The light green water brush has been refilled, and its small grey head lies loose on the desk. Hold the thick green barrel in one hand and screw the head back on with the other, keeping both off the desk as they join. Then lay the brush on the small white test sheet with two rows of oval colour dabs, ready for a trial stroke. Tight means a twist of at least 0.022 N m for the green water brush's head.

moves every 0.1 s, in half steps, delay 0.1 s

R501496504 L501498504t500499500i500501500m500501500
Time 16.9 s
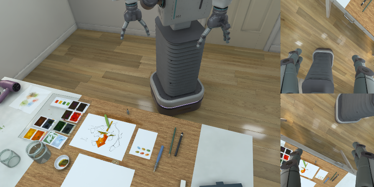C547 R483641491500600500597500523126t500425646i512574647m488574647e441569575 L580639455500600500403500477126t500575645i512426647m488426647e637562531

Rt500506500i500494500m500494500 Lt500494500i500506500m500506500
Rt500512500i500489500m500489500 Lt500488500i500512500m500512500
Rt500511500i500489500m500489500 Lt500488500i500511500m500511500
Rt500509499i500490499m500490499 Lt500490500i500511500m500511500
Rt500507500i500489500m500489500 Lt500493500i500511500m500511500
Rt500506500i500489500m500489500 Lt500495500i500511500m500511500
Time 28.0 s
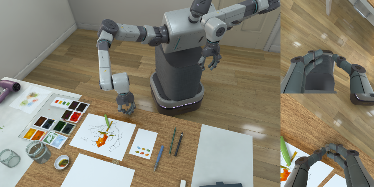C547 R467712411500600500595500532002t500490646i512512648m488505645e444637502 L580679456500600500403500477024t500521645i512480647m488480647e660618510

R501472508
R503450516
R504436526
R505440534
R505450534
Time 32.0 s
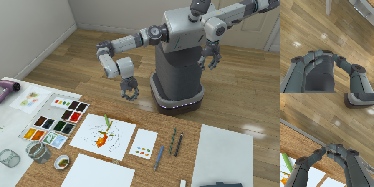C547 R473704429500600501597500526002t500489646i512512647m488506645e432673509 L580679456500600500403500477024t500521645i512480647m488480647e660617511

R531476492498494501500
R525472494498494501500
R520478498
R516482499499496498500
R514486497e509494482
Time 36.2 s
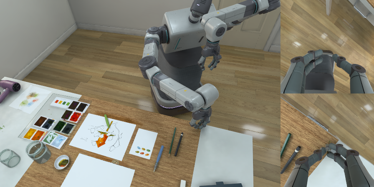C547 R558712382500600500595500532002t500489646i512512647m488506645e500670455 L580679456500600500403500477024t500521645i512480647m488480647e660618510

hold
R501498504
hold
hold
Rt500503498i500495498
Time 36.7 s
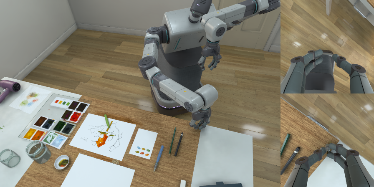C547 R558712382500600500595500532002t500489646i512512647m488506645e500670455 L580679456500600500403500477024t500521645i512480647m488480647e660618510

Rt500501499i500498499
Rt500499500i500501500
Rt500499500i500501500m500502500
Rt500498500i500502500m500503500
Rt500497500i500503500m500504500
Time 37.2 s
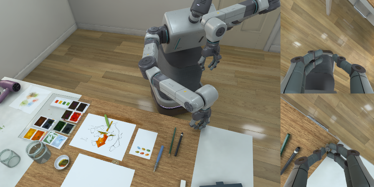C547 R558712382500600500595500532004t500488646i512513647m488506645e500670455 L580679456500600500403500477024t500521645i512480647m488480647e660618510

Rt500493500i500506500m500507501
Rt500489500i500510500m500512501
Rm500513501
Ri500505500
hold
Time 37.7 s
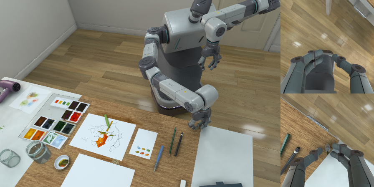C547 R558712382500600500595500532024t500478646i512522647m488517646e500670455 L580679456500600500403500477024t500521645i512480647m488480647e660618510

hold
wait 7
R501492502
R501486502
R501474504
R501464504
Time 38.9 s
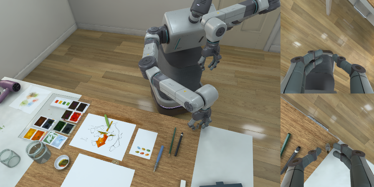C547 R558711382500600500595500532029t500476646i512523647m488522646e500669455 L580679456500600500403500477024t500521645i512480647m488480647e660618510

R501454504
R497452505
R481454506
R463458508
R445470512
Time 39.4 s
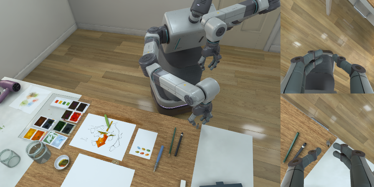C547 R555700383500600500595500532029t500476646i512523647m488522646e499665456 L580679456500600500403500477024t500521645i512480647m488480647e660618510

R437480513
R459490509
R485494505
hold
hold
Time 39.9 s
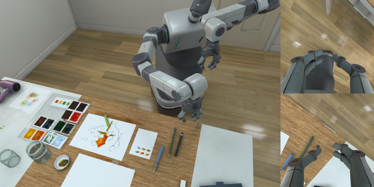C547 R545697384500600500595500532029t500476646i512523647m488522646e491665457 L580679456500600500403500477024t500521645i512480647m488480647e660618511

R501496504m500501501
Rt500493502i500507502m500508503
Rt500476505i500523504m500524505
Rt500462503i500540502m500540502
Rt500458498i500541498m500541498
